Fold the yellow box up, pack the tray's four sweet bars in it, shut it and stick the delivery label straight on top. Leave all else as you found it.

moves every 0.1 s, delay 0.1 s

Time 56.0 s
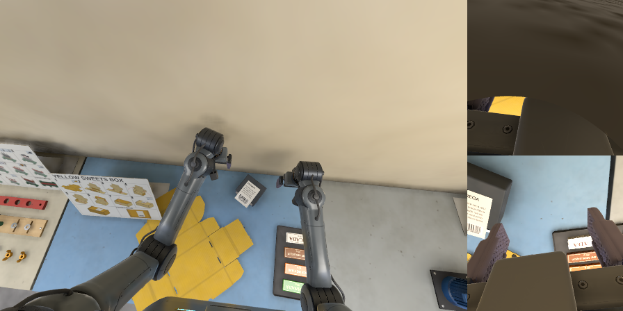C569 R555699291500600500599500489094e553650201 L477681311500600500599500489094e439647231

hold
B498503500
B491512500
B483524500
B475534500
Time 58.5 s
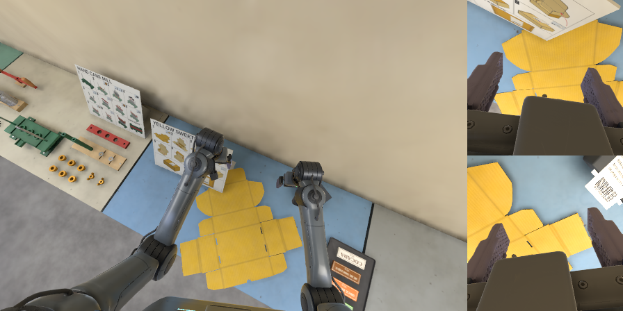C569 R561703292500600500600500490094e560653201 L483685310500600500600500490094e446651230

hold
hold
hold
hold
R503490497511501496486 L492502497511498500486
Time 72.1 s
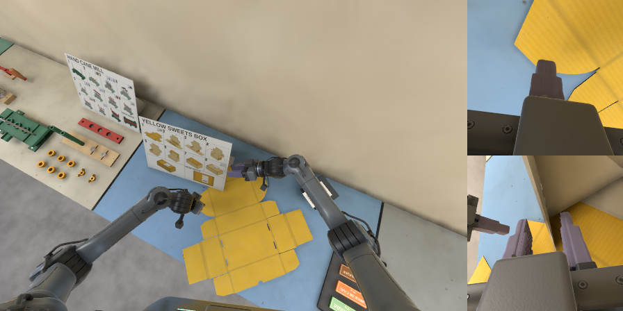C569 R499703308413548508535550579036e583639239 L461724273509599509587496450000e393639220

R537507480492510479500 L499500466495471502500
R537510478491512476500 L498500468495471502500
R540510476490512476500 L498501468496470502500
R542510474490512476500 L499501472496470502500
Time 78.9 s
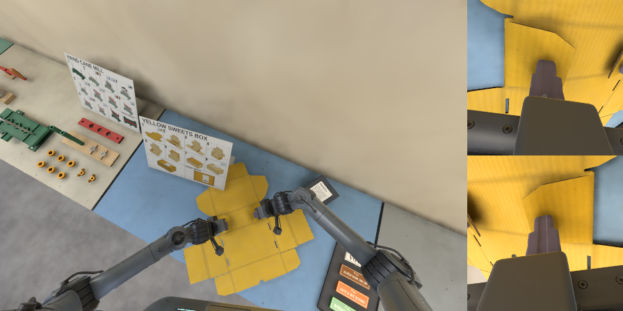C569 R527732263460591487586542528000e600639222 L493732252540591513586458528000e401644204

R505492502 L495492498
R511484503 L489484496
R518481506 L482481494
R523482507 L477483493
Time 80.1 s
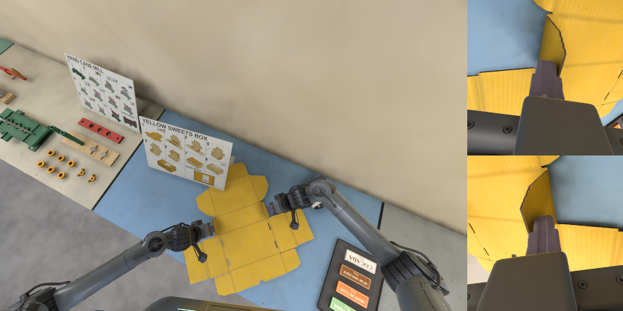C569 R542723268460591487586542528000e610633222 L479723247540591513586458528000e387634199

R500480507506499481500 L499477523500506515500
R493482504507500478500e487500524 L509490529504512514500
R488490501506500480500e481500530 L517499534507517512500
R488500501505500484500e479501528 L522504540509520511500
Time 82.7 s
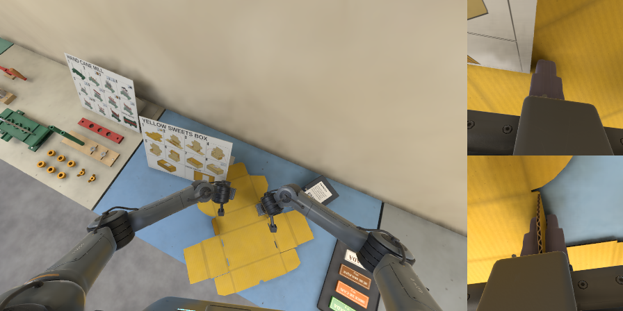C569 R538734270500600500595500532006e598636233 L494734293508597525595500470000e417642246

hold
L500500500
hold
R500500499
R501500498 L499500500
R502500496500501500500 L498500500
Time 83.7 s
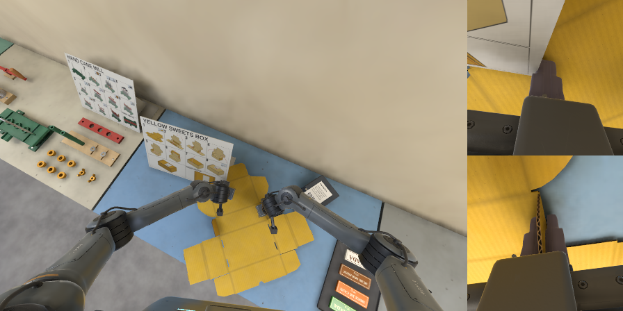C569 R538734268499600500595501531006e599636232 L493734293508597525595499470000e416642246

R507501493 L495501503
R508501493
R509501492499502498500 L492501504
R509502492
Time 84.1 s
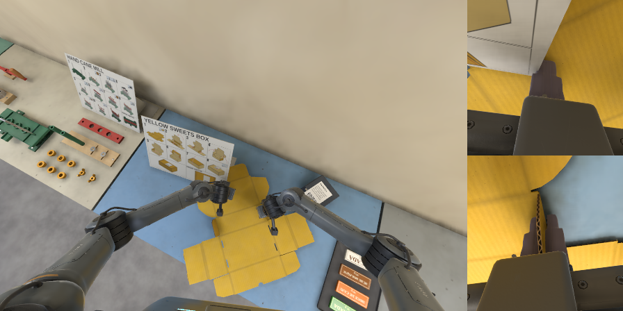C569 R539734267498600501596502529006e601635230 L493733293509597524595498469000e416642246

R510502494 L491502506
R510502495
hold
hold
R510502494499501497500 L490502507
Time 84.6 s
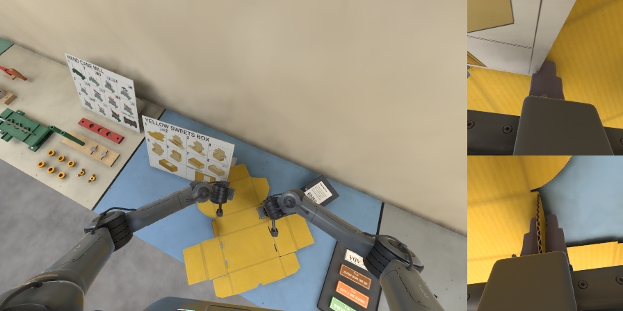C569 R539734267497600501596502528007e601635229 L493733292510597524595498469000e415642246

R511502492 L489502507
R512502491499502497500 L488502508
R513502490 L486502508
R514503489498502496500 L485503509
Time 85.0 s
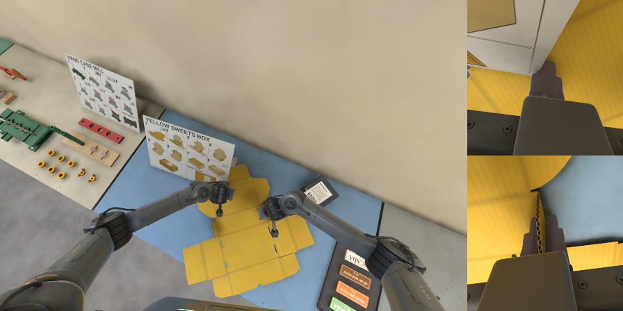C569 R539734266496600502596503527007e602635228 L493733292511597524595497468000e415642245

R515503488 L484503510
R516503489498502495500 L483503511
hold
R516504490
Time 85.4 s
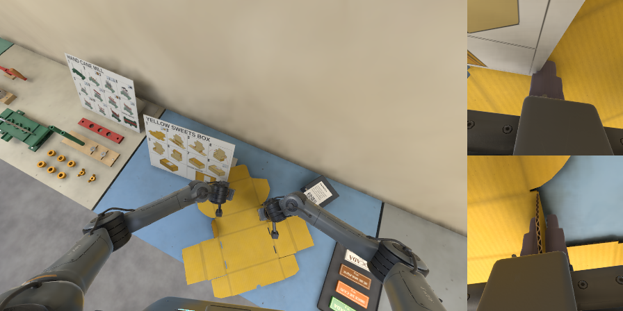C569 R539734265495600502596504526007e603635227 L493733292512597523595496468000e414642245

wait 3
R517505490 L482505512
R517505489
R518505488 L481505512
R518506487497502494500 L480505512
R519506487 L480506513
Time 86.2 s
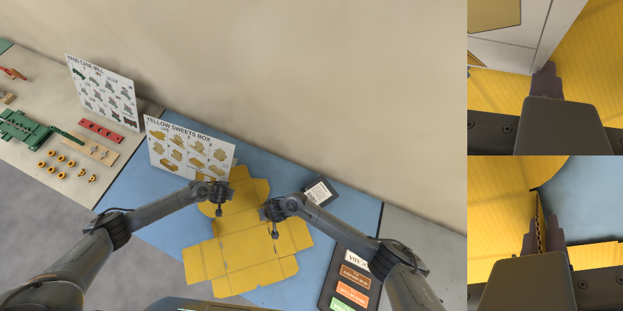C569 R539734265495600502597504526007e604635227 L493733292512597523594496467000e414642245

R519506487 L479506513
R520506487 L479506514
R520506486498502494500 L478506514
R520506486 L477507514
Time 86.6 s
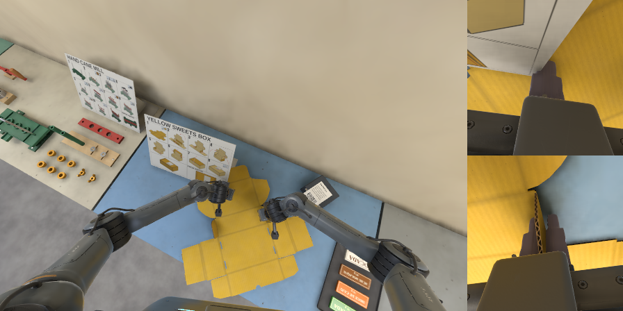C569 R539734264495600502597505525008e603635227 L493733292512597522594495467000e414642245

hold
R520506487
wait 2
L477506514
L477504515
R519506487 L477502515
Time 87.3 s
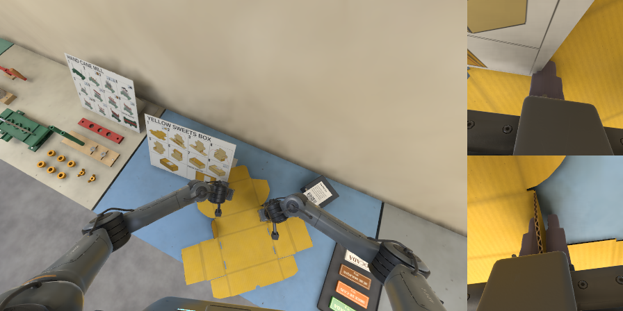C569 R539734264494600502597505525009e604635226 L493733292513597522594495467000e414642245

L477500515
L478499515
L479497515
R520507489 L479496515
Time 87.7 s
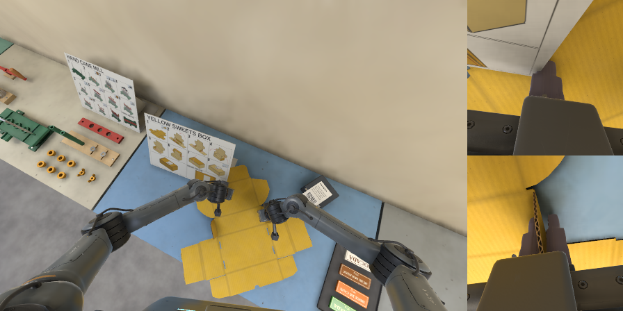C569 R539734264494600502597505525009e604635226 L492732292513597522594495467000e414642245

L480495515
R520509490 L481494515
R500500501500500500500 L500501500500500500500
hold
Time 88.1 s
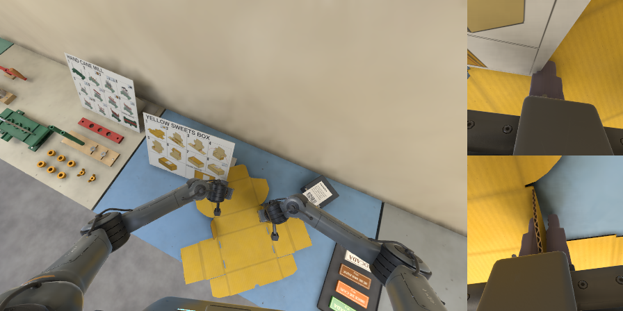C569 R538734264494600502597505525009e604635226 L492731292512597522594495467000e413641245

hold
hold
hold
hold
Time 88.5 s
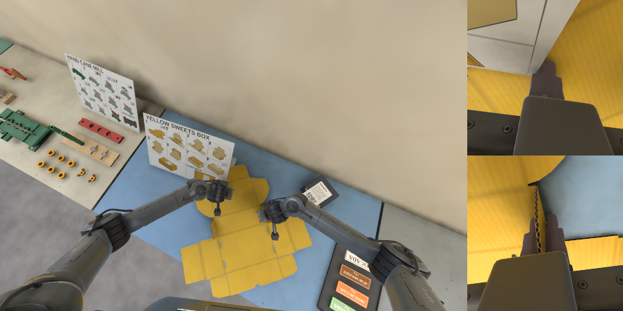C569 R538734263493600501596506527007e604635226 L492732292513597521594495467000e414642244

R504501500 L497500502
R506501500 L495499502
R507502499 L493498503
R508503498 L493497504
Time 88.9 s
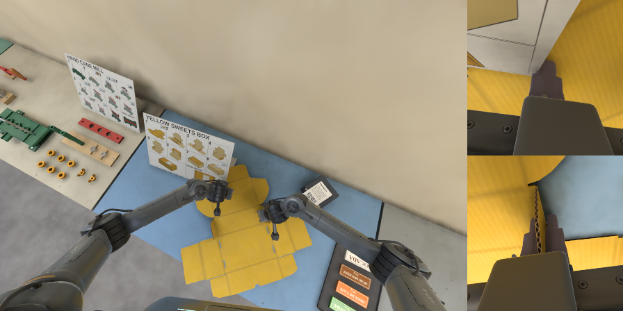C569 R538733263492600501596507527007e604635226 L492732292513597521594495467000e414642244

R509503498 L493495504
R510503498 L493493505
R510504497 L493492506
L492491507
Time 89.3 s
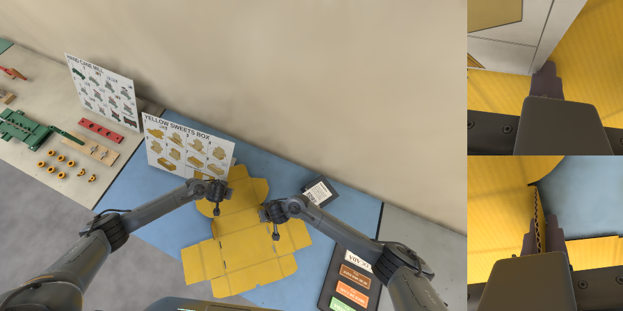C569 R538733264491600503596508527007e605635225 L492730292514597521594494466000e413642244

R511505497 L491491507
L491491507
R512506496 L491493507
R513506495 L490494508
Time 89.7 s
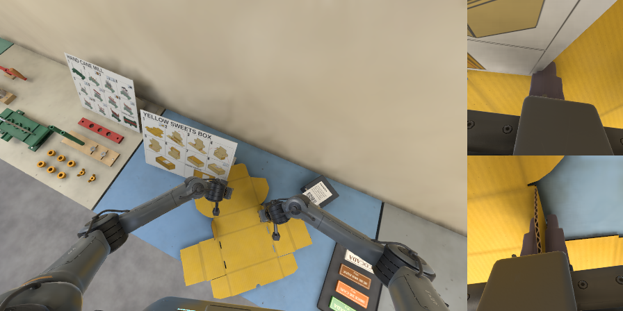C569 R538733264490599503596508527007e606634225 L492728292514597520594494466000e412641244

R514506494
R514507494 L489496508
hold
hold
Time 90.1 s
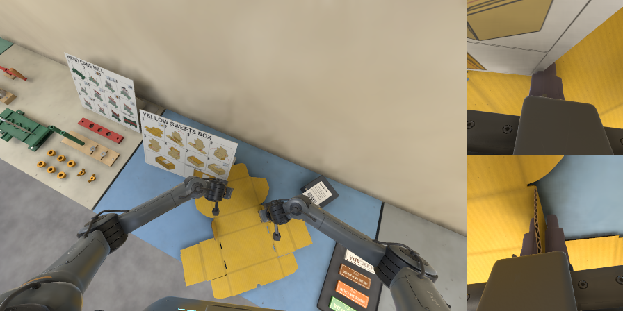C569 R538733264489599504596509527007e606634225 L492727292514597520594493465000e412641244

R514507494
hold
L489497509
R513507494 L489499509
L489502509
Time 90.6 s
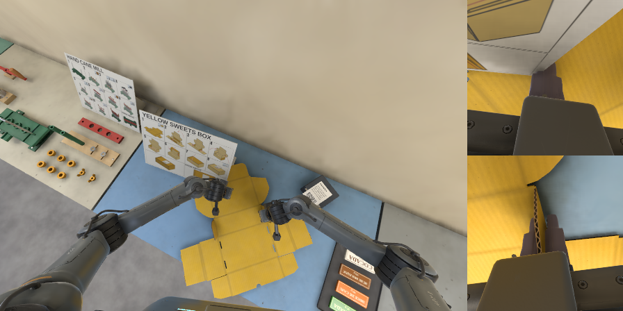C569 R538733264489599504596509527007e607634225 L492727292514597520594493465000e412641244

R512507495 L489503508
R511507496 L489504508
R509506497 L490504507
R509505497 L489505508
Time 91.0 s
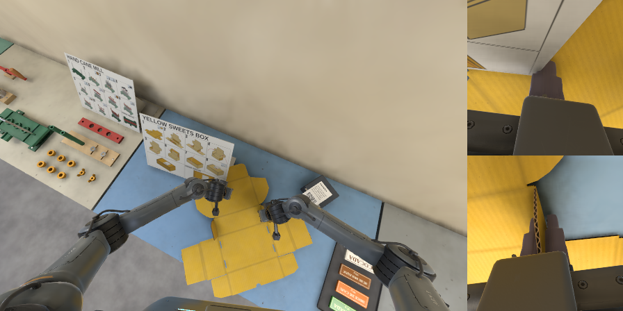C569 R538733264490599503596509527007e606634225 L491730292514597520594493465000e412642244

R508504498 L489505508
R506504500 L490505507
R504503502 L490505506
R501502504 L490505506
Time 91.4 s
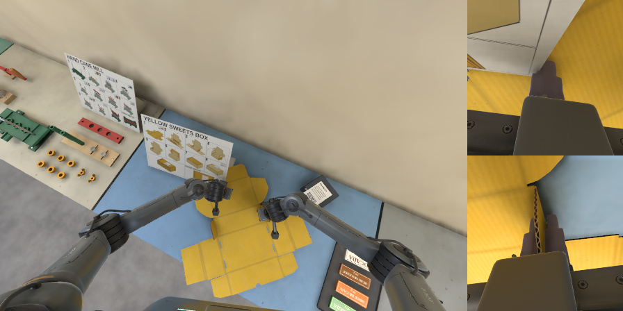C569 R537734264492600501596508527007e604635227 L491732292514597520594493466000e413642244

R500501504 L490505505
R499501504
hold
hold
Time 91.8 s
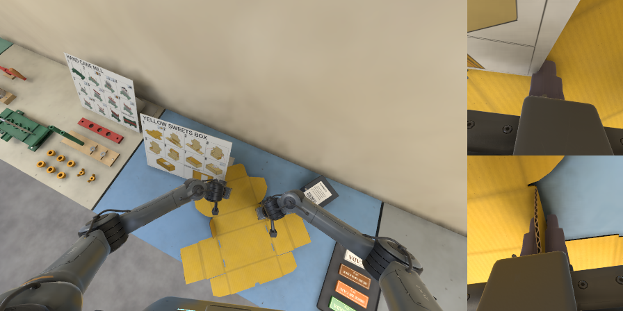C569 R536734265494600500596506527007e601636228 L490733293514597522594494466000e412641244

hold
R499500500500500500500
hold
hold
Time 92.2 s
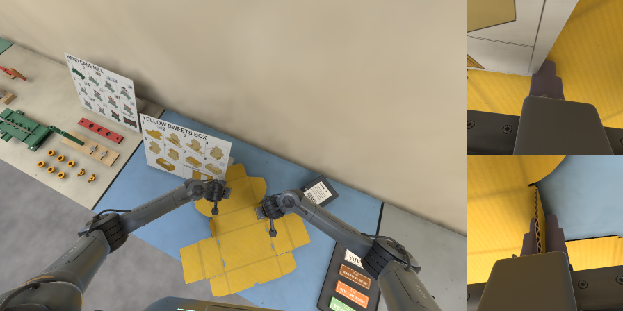C569 R536734266494600498596507528007e600636229 L490733293513597522594495467000e412641244

hold
hold
R503500500502501500515 L505497499500501501500
L513491498501505502500
L516482502502515503500
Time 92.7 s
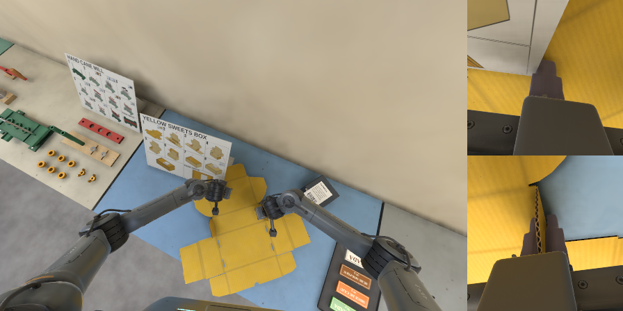C569 R536734265493600499596507529006e600636229 L491732293512597522594496465000e413642244

L511475507503525505500
L506473510504529507500
R499499500500501500500 L506473510504528507500
L506473511503523505500e503489521
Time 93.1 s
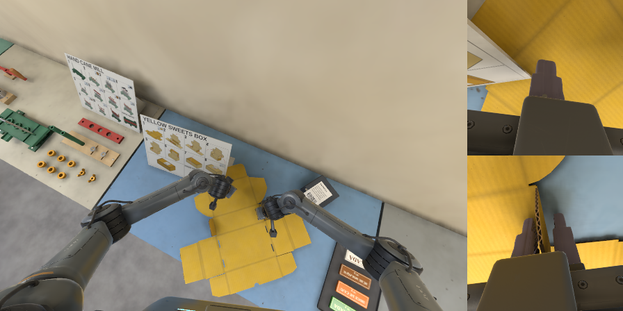C569 R536734266493600500596506528022e601636228 L495721296512597522575506434000e414639250

L504472514502517504500
L501469519501509502500
L501470521
L500482514
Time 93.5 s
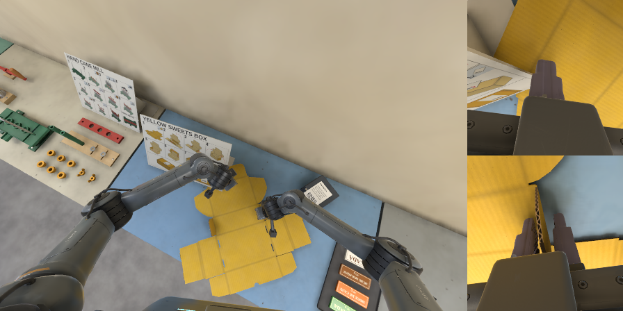C569 R536734266493600500596506527022e601636228 L497708303513596523559511420000e416635258

L500494505500500501500
hold
hold
R498502508502501496500 L498500500
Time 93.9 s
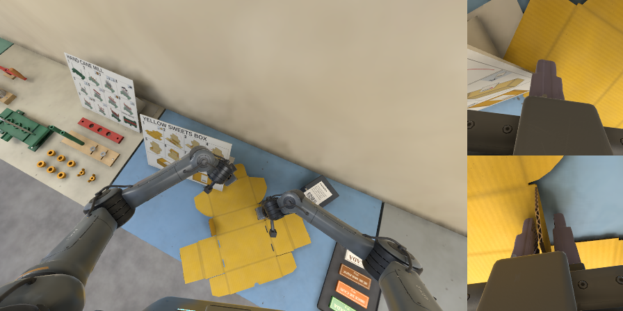C569 R536734265494600500596506527022e601636228 L497705305513597523558511420000e417634260

R497504513502501493500 L497500500500501499500
R496503510501500495500 L495500502
R499502503 L497500503
L500500502
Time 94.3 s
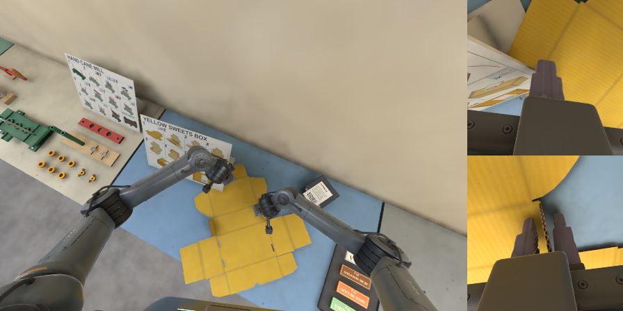C569 R535735269500600502596499526022e597638231 L495705306513597522558511419000e416633260

R501501500
hold
R500500500500500500479 L499500500
hold
hold
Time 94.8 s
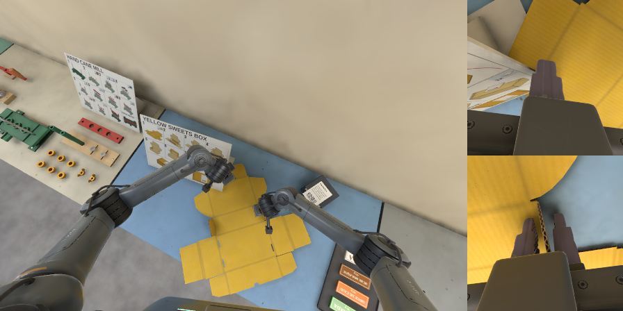C569 R535735269500600502596499526022e596638231 L495705306514596522558511419000e416633260

L500500501
hold
hold
hold
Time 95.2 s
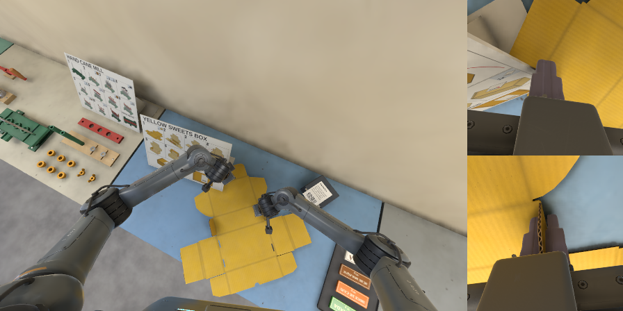C569 R535735269500600502596499527007e596638231 L495705306514597522558511419000e416633260

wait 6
R501500501
hold
hold
R502501499 L498500501
R504501497 L497501503
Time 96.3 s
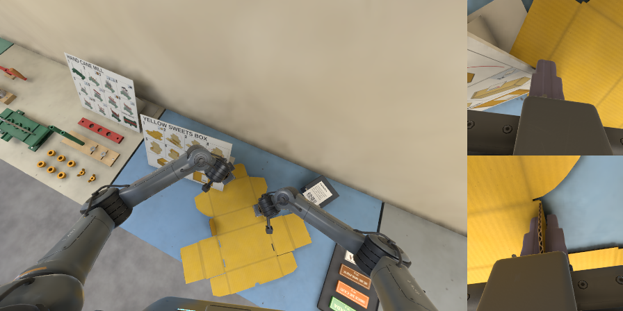C569 R535735269500600502596499527006e597637231 L495705306514597522558511419000e416633260

R505502496 L496502504
R506503495 L495503505
R508503493 L493503505
R509504492 L492504506
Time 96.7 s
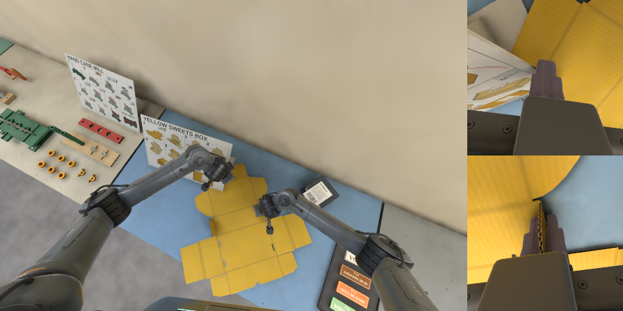C569 R535735269499600503596501527007e598637230 L495705307515596522557510419000e415633260

R510504491 L491505507
R512505489 L489505508
hold
hold
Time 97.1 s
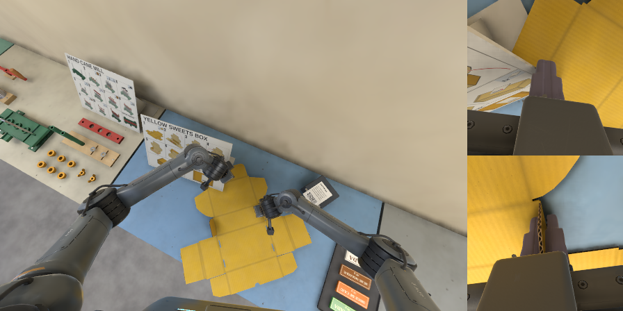C569 R535735269497600504596502527007e599637229 L494705308516596521557508418000e414633260

hold
R512505487 L489506507
R511505485497502496500
R510506483 L490505509
R509506483496501497500 L492503511
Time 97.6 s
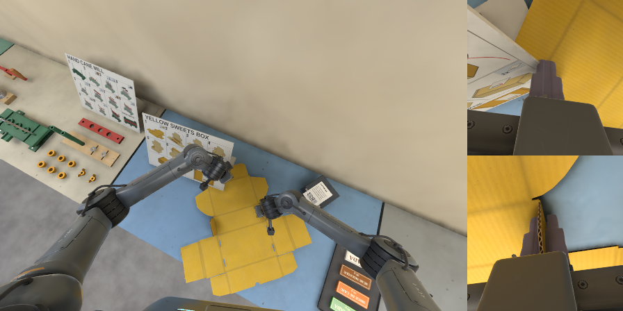C569 R536735269498600505596501526007e600637229 L493706307516597520556508418000e414633260

R508506482496501498500 L492503511
R507507482 L492504510
R507507480497500497500
R507507480497500497500 L492505510
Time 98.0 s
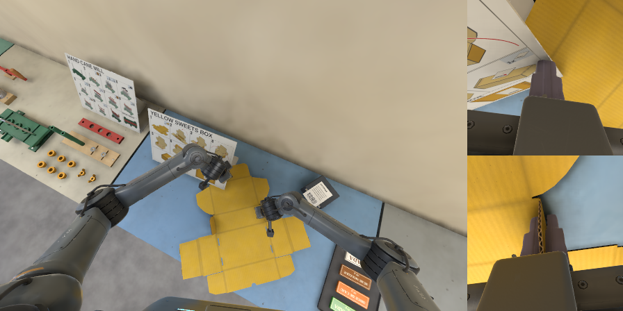C569 R536735268498600504597501523006e600637228 L493706308516597520556508417000e413632260

R508507479496500497500 L492505510
R509508479496500497500 L491505510
hold
hold
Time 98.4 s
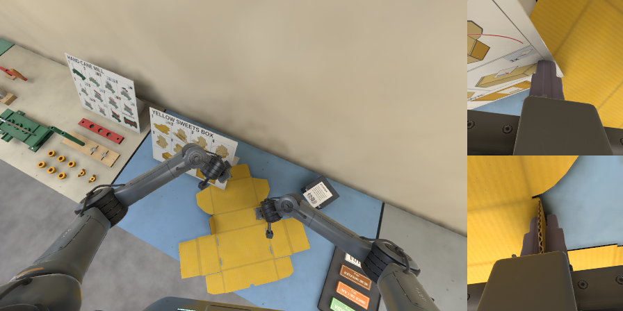C569 R534734267498600505598501520007e599636227 L491705309516597520555508417000e412631261

hold
hold
R508507483497499498500 L495504507
R507505487498500498500 L495503505501498502500
R506504491499500498500 L497503504
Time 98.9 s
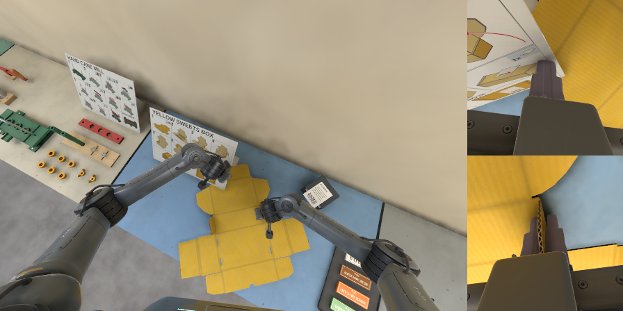C569 R534734267498600505598501520006e599636226 L491705309516597520555508417000e412631261

R504503496500500499520 L497502503501498501500
R503502500501501499500 L498500500501499500500
R502501503502501499500 L498499496
R500500503 L494498482500500500500
